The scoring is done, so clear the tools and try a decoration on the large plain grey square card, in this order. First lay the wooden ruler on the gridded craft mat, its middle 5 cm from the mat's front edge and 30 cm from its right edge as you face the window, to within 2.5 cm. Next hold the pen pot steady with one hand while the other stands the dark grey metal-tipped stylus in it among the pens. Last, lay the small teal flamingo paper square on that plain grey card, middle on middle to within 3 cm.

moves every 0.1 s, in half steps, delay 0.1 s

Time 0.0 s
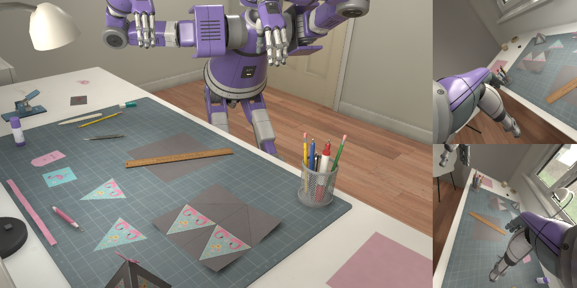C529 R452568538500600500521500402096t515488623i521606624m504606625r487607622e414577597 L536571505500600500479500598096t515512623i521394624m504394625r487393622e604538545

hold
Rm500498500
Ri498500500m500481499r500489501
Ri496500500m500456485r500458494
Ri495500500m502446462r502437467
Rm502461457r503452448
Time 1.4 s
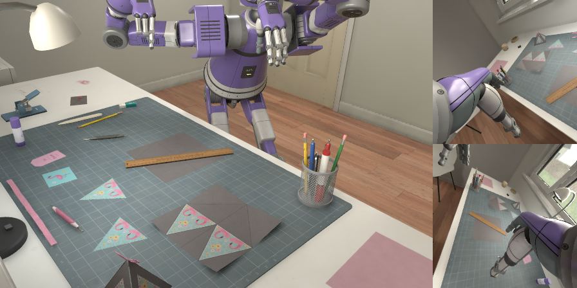C529 R453570537500600500521500402058t515496625i515595626m506543574r490540566e414577597 L536571505500600500479500598096t515512623i521394624m504394625r487393622e604538545

R524554445t500509495i500490488
R530568430500498500500t500511489i501489485
R533576422498498500500t501511484i500495492
R536580418498498500500t499504491i500497495
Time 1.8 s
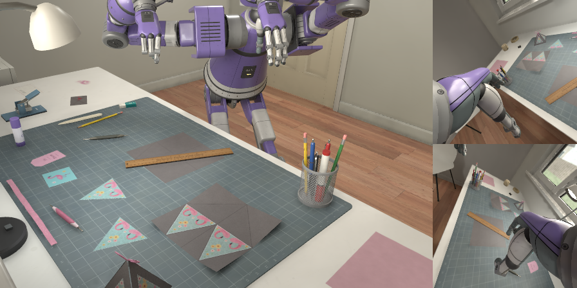C529 R458583524500600501522501403035t516511617i516578611m506543574r490540566e414576595 L536571505500600500479500598096t515512623i521394624m504394625r487393622e604538545

R536582418498498500500t500504493
R536582416498498500500t499503500i500498499
R536582416498496500500t500512498i501490497m500500498r500500497
R536582416t500502499i500498499m500501500r500500499
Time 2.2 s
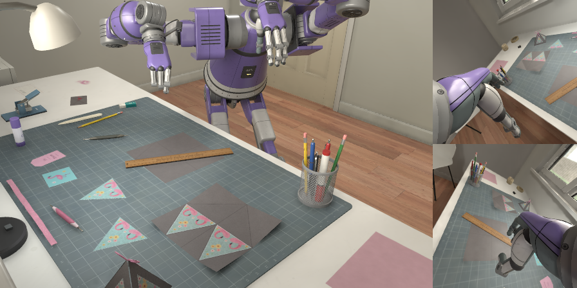C529 R466600506500600501524501403028t515517609i516576608m506543574r490540566e414575586 L536571505500600500479500598096t515512623i521394624m504394625r487393622e604538545

R537584414498498500500t501498498i500503500m500500501r500500501
R534578418498498500500
R531572426
R527558439498498500500
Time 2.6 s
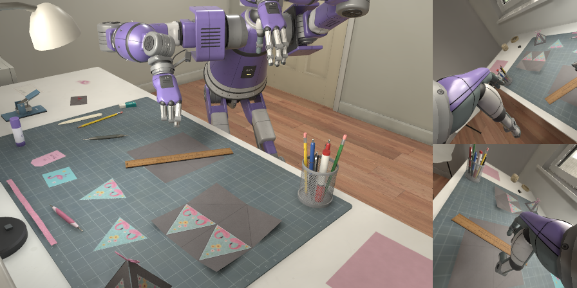C529 R474618488500600501526501404028t516517607i516577608m506543574r490540566e417574570 L536571505500600500479500598096t515512623i521394624m504394625r487393622e604538545

R518542456
R512526471
R506514485
R503504494
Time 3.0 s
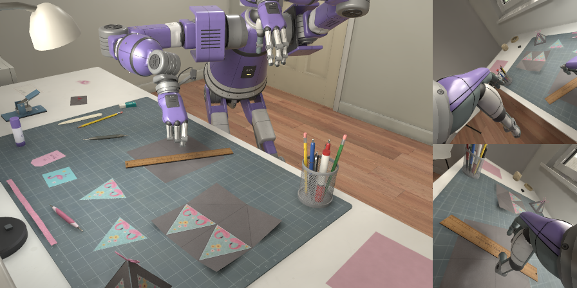C529 R478626480500600501527501404028t516517607i516577608m506543574r490540566e421575560 L536571505500600500479500598096t515512623i521394624m504394625r487393622e604538545

hold
hold
R500502500
R500510500
R500522500
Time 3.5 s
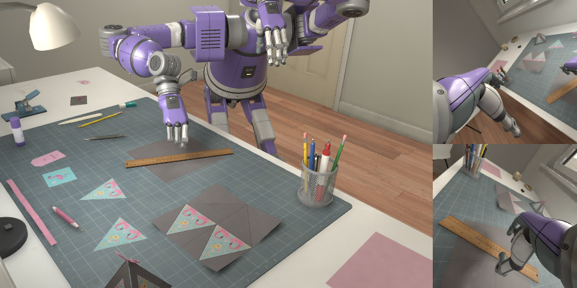C529 R478627480500600500527500404028t516517607i516577608m506543574r490540566e421576559 L536571505500600500479500598096t515512623i521394624m504394625r487393622e604538545

R500536500e500498498
R498548500e499494496
R498544500
R500536502
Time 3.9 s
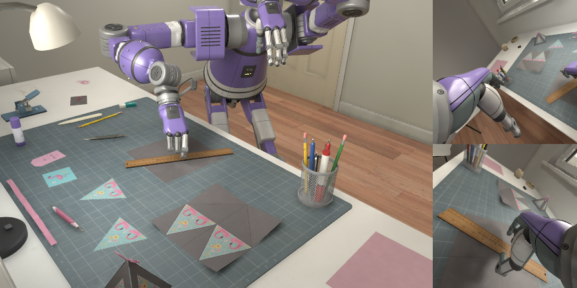C529 R477635480500600500527500404028t516517607i516577608m506543574r490540566e421575559 L536571505500600500479500598096t515512623i521394624m504394625r487393622e604538545

R502522502
R500512500
hold
R500504500
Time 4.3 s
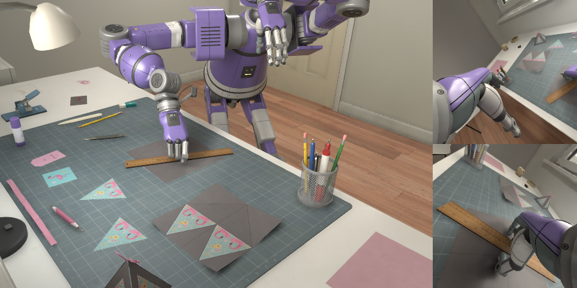C529 R478639480500600500527500404028t516517607i516577607m506543574r490540566e421576558 L536571505500600500479500598096t515512623i521394624m504394625r487393622e604538545

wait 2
R500500500
R500498500t500504499i500497500
Rt500506500i500495500
R500498500i500495500
Ri501495500
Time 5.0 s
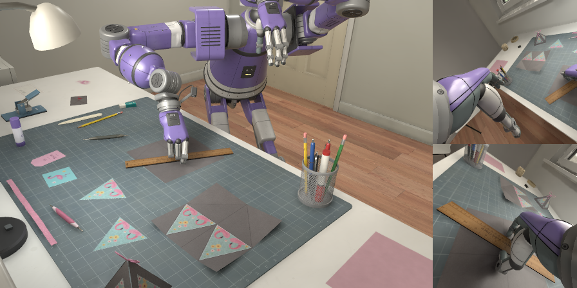C529 R478639480500600500527500404022t516521606i517573608m506543574r490540566e421576558 L536571505500600500479500598096t515512623i521394624m504394625r487393622e604538545

Ri501495500
Rt501501500i501495500
Rt500496499i500495500
Rt500499500i500499500
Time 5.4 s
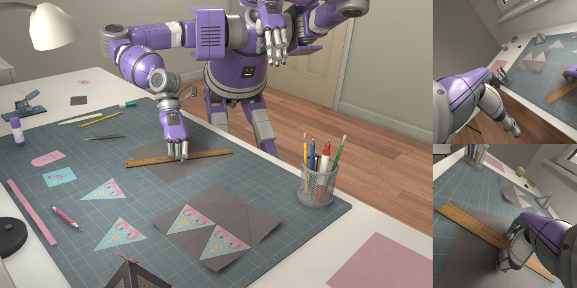C529 R478639480500600500527500404018t517523607i518567608m506543574r490540566e421576558 L536571505500600500479500598096t515512623i521394624m504394625r487393622e604538545

Rt500503499i500498499m500500499r500500499
Rt501507499i501496498m500500497r500500497
Rt501508498i501494497
Rt500506498m500500497r500500497
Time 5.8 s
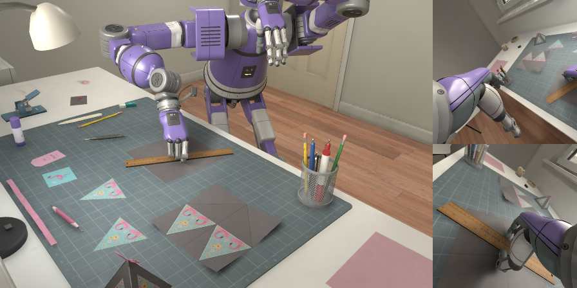C529 R478639480500600500527500404017t517523607i517567608m506543572r490540564e421576558 L536571505500600500479500598096t515512623i521394624m504394625r487393622e604538545

R500500500m500500497r500500497
R500498500m500500497r500500497
R500494500m500500497r500500497
R500484500
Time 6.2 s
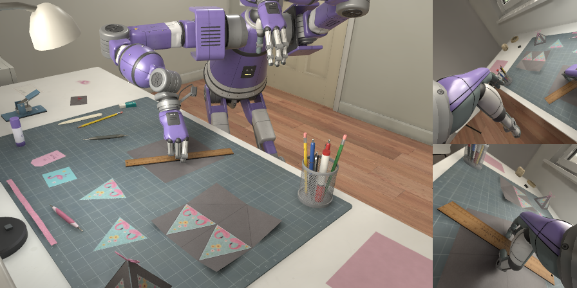C529 R478638480500600500527500404017t517523607i517567608m506543569r490540560e421576558 L536571505500600500479500598096t515512623i521394624m504394625r487393622e604538545

R500476500m500500497r500501497
R500468500
R500464500m500500497r500501498
R500468500
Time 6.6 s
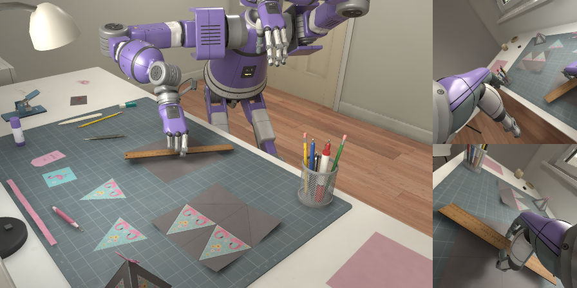C529 R478633480500600500527500404017t517523607i517567608m506543565r490541557e421575559 L536571505500600500479500598096t515512623i521394624m504394625r487393622e604538545

R500478500m500501498r500501499
R500490500
hold
hold
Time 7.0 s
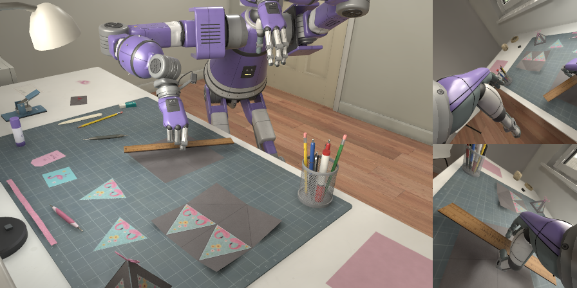C529 R478629480500600500527500404018t517523607i517567608m506544563r490542556e421574559 L536571505500600500479500598096t515512623i521394624m504394625r487393622e604538545

hold
R499500506500494500500
R500500514500484500500
R500502528500470500500
R500502540500458500500
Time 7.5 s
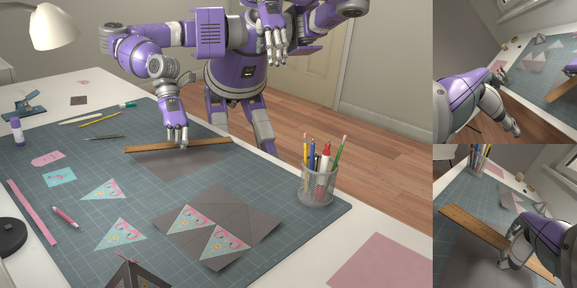C529 R478629481500600500532500405018t517523607i517567608m506544563r490542556e420574561 L536571505500600500479500598096t515512623i521394624m504394625r487393622e604538545

R501502551500446500500
R500502557500438500500
R500502559500436500500
R500502559500436500500
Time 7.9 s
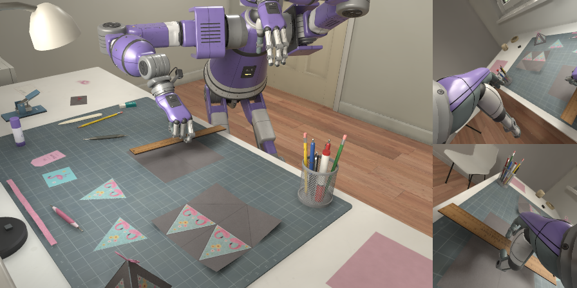C529 R478629490500600500561500421018t517523607i517567608m506544563r490542556e417576569 L536571505500600500479500598096t515512623i521394624m504394625r487393622e604538545

R502504559502436498500
R502504559502434498500
R500502559502434500500
R500502559502434500500
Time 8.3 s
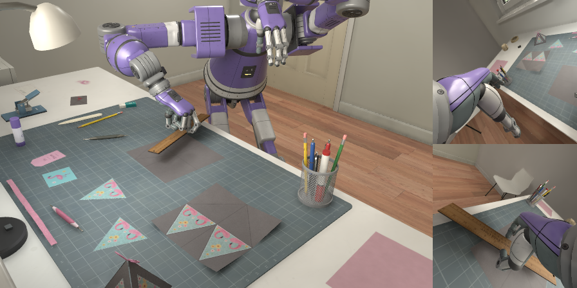C529 R478630503500600500591500458018t517523607i517567608m506544563r490542556e416577573 L536571505500600500479500598096t515512623i521394624m504394625r487393622e604538545

R499504561502434500500
R499504561502434500500
R501502561502434502500
R502502559502436502500
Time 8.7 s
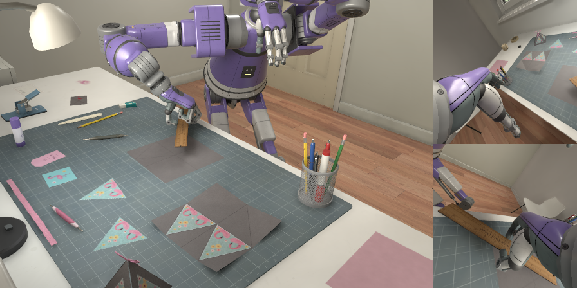C529 R478630517501600499599500512018t517523607i517567608m506544563r490542556e416577573 L536571505500600500479500598096t515512623i521394624m504394625r487393622e604538545

R500506557502440500500t499506497i501493498m500501500r500501500
R499510550502444500500
R501520538500456500500
R500528526500470500500
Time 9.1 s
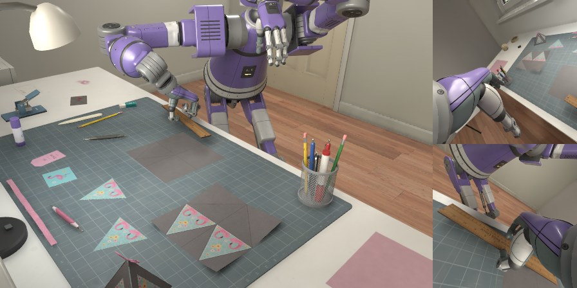C529 R478631529500600500584500554018t517524607i517568609m506545563r490543556e417577571 L536571505500600500479500598096t515512623i521394624m504394625r487393622e604538545

R500530514502484502500
R499526506
R500518500500500500500
R500512500t499504498i501494497
